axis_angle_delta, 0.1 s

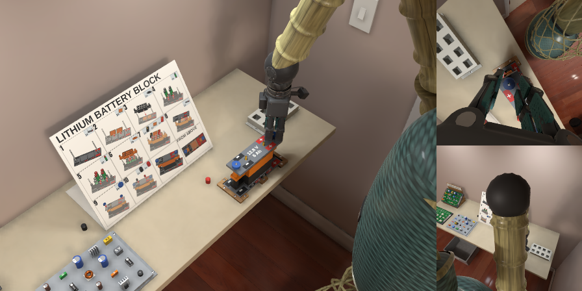R 491 -233 983, 0 0 -100, -37 93 0, 33. Camera 238 683 1964, 28 -60 -75, -91 -42 0

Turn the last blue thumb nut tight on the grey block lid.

position: 0.0 0.0 0.2; rotation: 0.00 0.00 1.00 27.5
